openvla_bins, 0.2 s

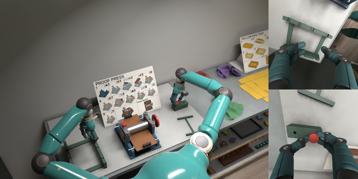R 292 83 1657, 0 78 63, -81 36 -45, 20, tips 0 -19 145, 12 18 146, -12 18 146. L -229 255 1274, 1 78 62, 70 43 -56, 42, tips 0 30 146, 12 -29 146, -12 -29 146. Base. Camera 1177, 0 -78 -63

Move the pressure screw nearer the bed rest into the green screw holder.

128 134 133 128 128 128 42 128 119 131 128 135 130 128 136 130 128 128 128 128 128 128 85 128 128 128 128 128 128 128 128 128 128 128 128
